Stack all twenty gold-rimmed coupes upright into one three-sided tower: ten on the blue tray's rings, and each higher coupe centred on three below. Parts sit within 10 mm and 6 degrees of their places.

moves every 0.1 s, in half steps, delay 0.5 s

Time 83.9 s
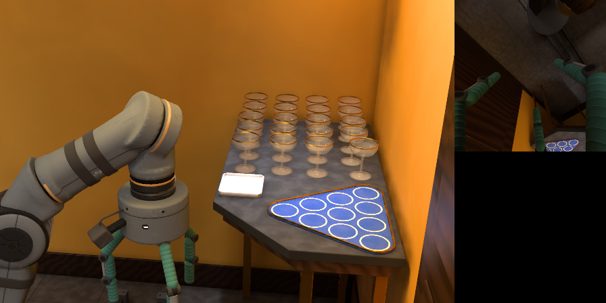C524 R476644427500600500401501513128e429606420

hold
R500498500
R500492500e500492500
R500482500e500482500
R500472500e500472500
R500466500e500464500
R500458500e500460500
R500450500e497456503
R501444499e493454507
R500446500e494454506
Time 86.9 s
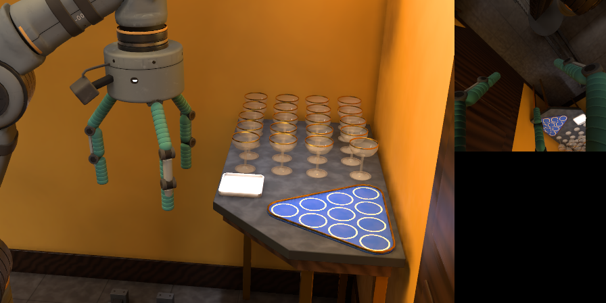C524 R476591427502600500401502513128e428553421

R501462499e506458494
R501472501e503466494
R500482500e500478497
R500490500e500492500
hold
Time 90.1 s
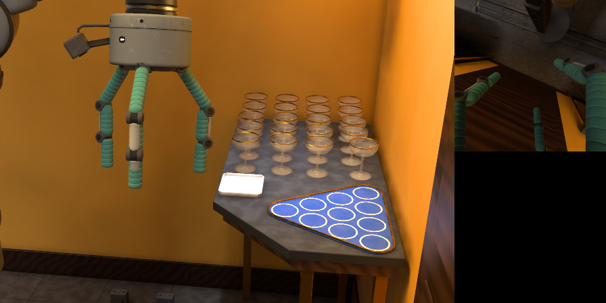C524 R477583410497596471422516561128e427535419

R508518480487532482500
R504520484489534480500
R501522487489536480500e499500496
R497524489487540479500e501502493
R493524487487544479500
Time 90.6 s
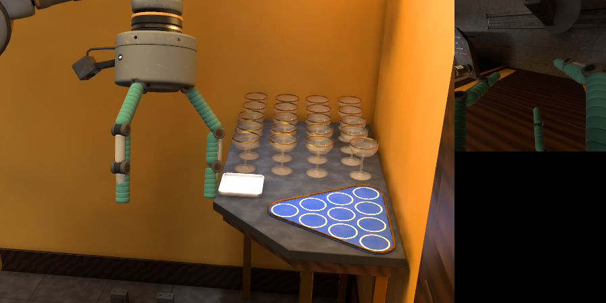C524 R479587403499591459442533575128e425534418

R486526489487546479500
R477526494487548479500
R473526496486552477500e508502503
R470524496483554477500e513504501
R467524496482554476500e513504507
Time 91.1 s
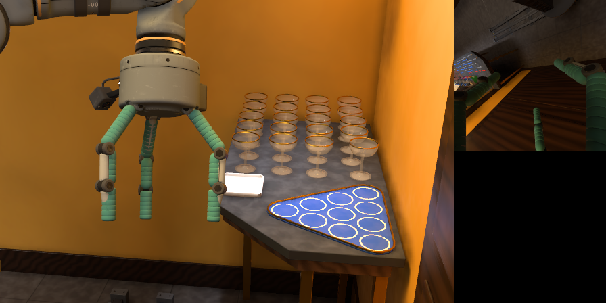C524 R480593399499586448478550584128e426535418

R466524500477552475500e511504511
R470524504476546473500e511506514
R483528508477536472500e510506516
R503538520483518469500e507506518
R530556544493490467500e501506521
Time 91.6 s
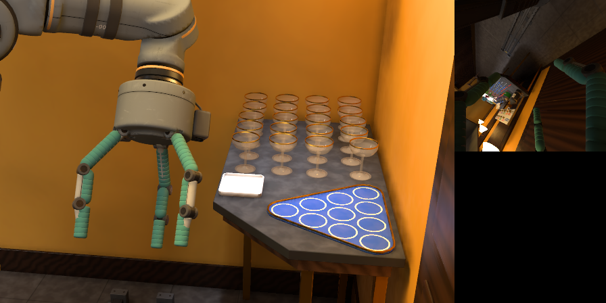C524 R473600397489579439529561574128e428535420

R551572574507464473500e493504521
R554578602521450482500e487502518
R545580622531444489500e480500511
R527580637537442494500e477500508
R506576653540442497500e475500506
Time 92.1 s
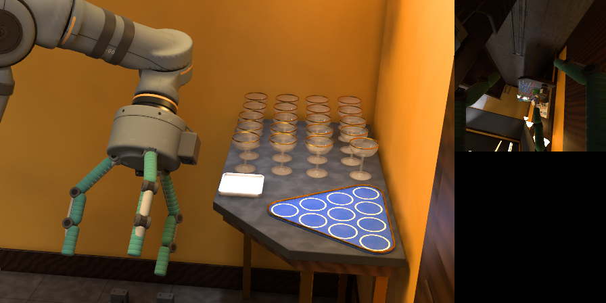C524 R470609401490569429565559549128e430537425

R482572660542444500500e473498504
R457566664547448504500e473498501
R432560664548452509500e473500499
R411550660548454511500
R391540651547454516500
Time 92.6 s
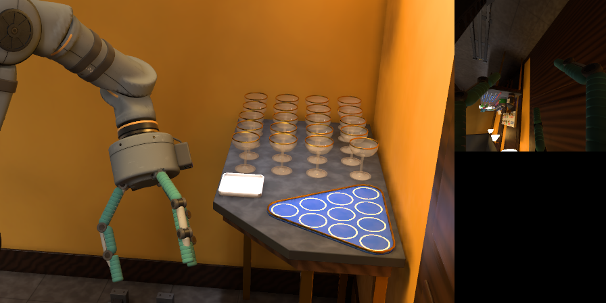C524 R480632436532583454535535587128e426538431

R378532639544452518500
R375524622541448518500
R377514603537444517500
R383508586531438511500
R391504572531428503500
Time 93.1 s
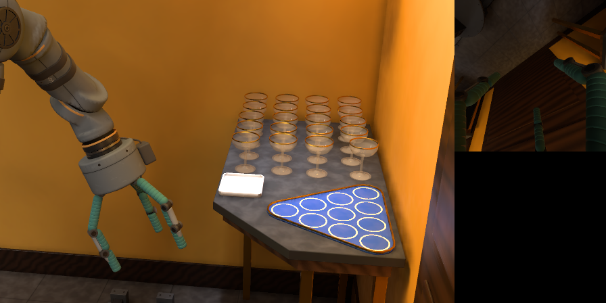C524 R464647474537593500496501600128e419538434

R402502558530422493500e496512507
R418498545530418484500e503508517
R436494541531418477500e510510518
R441494531533420476500e514516517
R450490521534430475500e517518520
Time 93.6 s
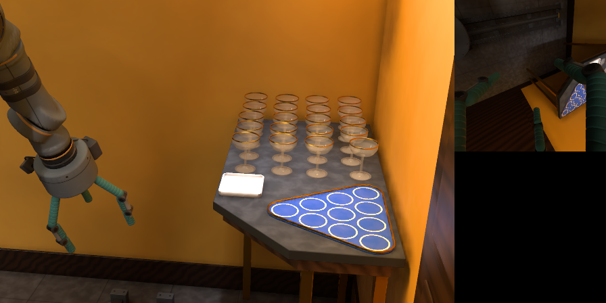C524 R431651503514589543449469580128e414540434

R459490513534442480500e523522523
R465494507531456494500e531526523
R467498499523476514500e537532528
R472500489511496537500e541534527
R477504483497508551500e544534521
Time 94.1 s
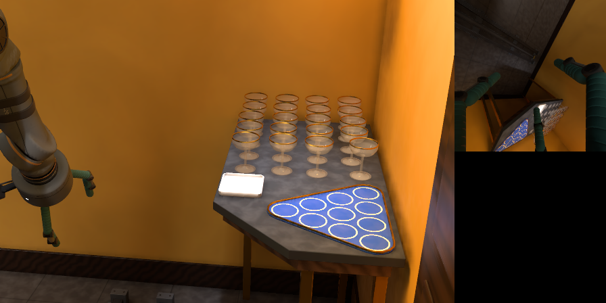C524 R411651513487574566406470516128e416544439

R484506482489514554500
R489504483484516552500
R489504483483516551500
R490502482480516548500e528522506
R490502482480514545500e524522499
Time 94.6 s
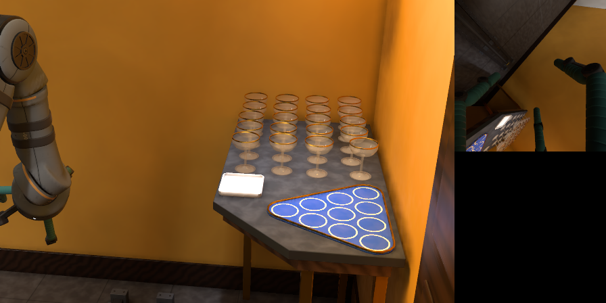C524 R402650512464557574409459487128e425551445

R490500482480514542500
R492498483482512541500
R492498483482512541500
R492498483482510538500e521516499
R493496484483508534500
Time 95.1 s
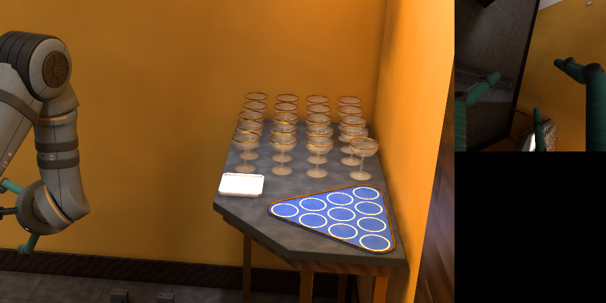C524 R399651507450548572438422509128e433558448

R493494484484508533500
R493494484483506531500
R494496486486506528500e517514500
R496494487487506527500e514514497
R496494487487504524500e510512496
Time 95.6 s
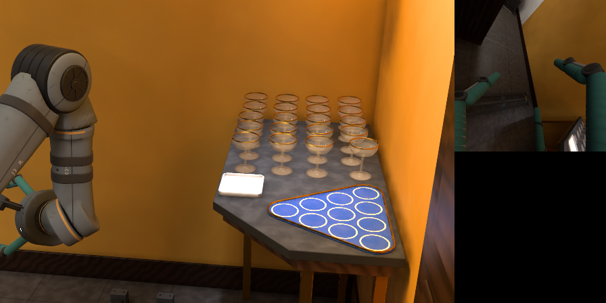C524 R397651502441540570473409530128e439562449

R497494489489502520500
R496496490490502518500
R496496493492502517500
R496496493493502513500
R499496493496502510500
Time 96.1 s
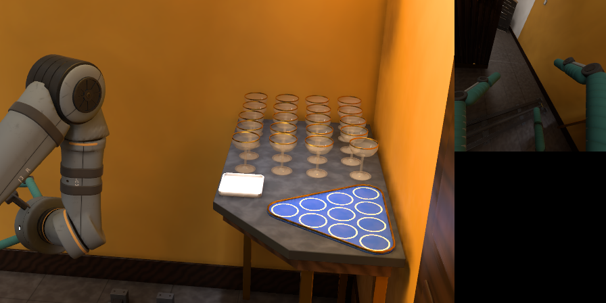C524 R395649498435533568502411545128e444566449

R499498496497502508500
R500498497497500506500
R499500499497500503500
R500500500
hold
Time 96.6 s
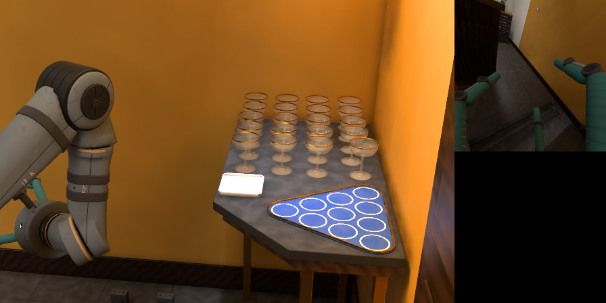C524 R394648496432529567514415551128e446568449

hold
hold
B501500499
B503500497
B506500494
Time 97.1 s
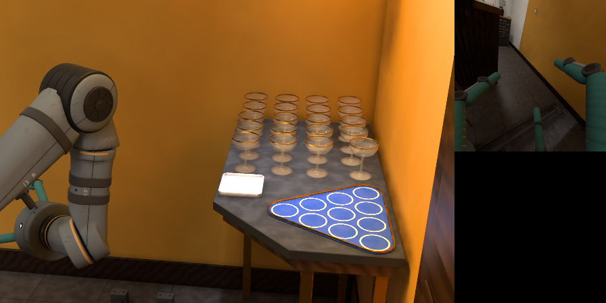C524 R394647495431528567518417552128e447568449

B509500491
B512500487
B515500484
B518501481
B521501479
B525501476
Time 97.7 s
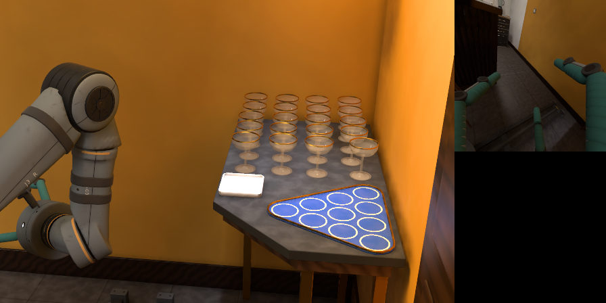C524 R396647497433528568519417552128e448568450

B528502472
B531503470
B534504468
B538505465
B541507462
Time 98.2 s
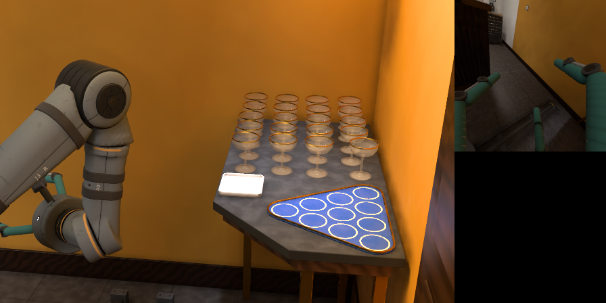C524 R404647505438528573523417551128e453568454

B544509459
B547510457
B549512456
B553515454
B555518452
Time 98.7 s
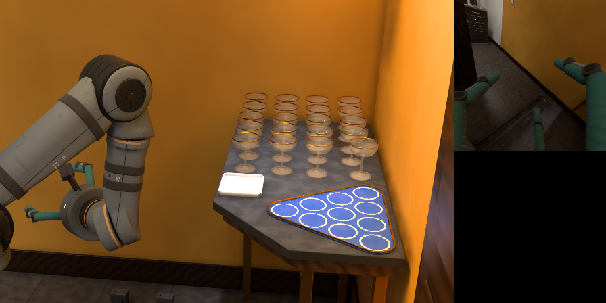C524 R419647519448528581529417547128e460568463

B557521450
B559524448
B560528447
B561531446
B562534445
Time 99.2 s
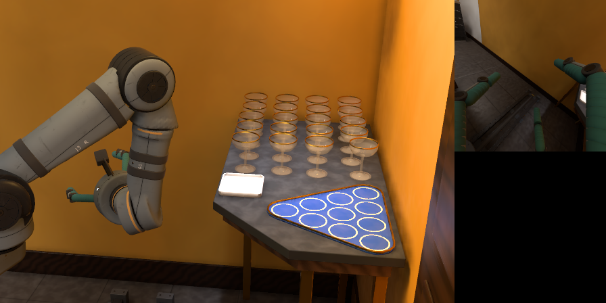C524 R437647539462528588537417542128e468568475

B562538444
B561542443
B560544443
B559547442
B557550442
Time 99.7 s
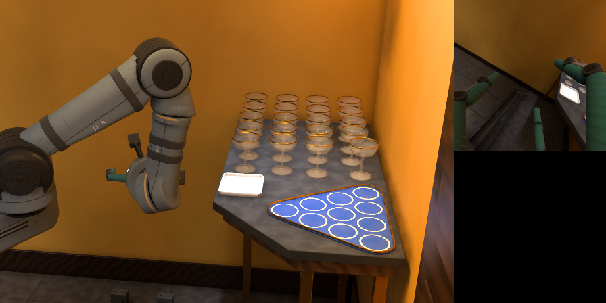C524 R456647561480528594544417534128e474568493

B555553442
B552555443
B550557443
B546558443
B543558443
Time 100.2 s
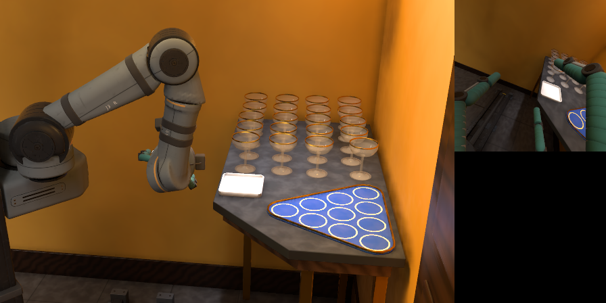C524 R474647583501528596550417523128e476568513

B539558444
B535559446
B532559447
B528557448
B525555449
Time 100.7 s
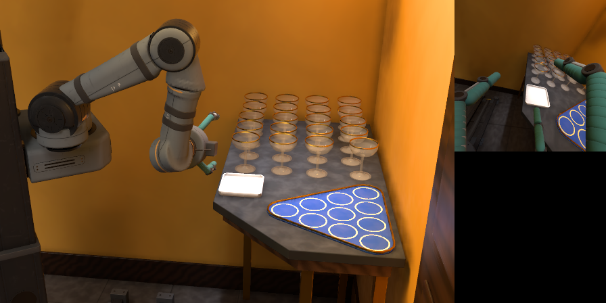C524 R487647604522528594554417512128e475568534

B522553451
B518552453
B515550454
B513547456
B511543459
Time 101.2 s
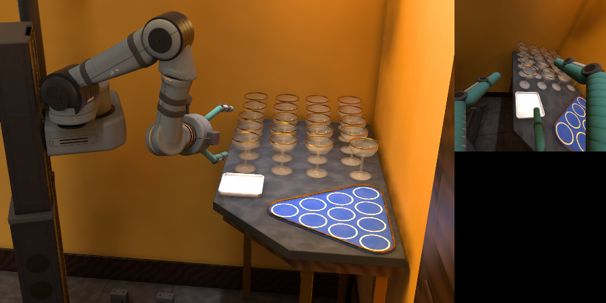C524 R495647619540528587555417501128e469568553

B509540462
B506538464
B504535466
B504531468
B503528471
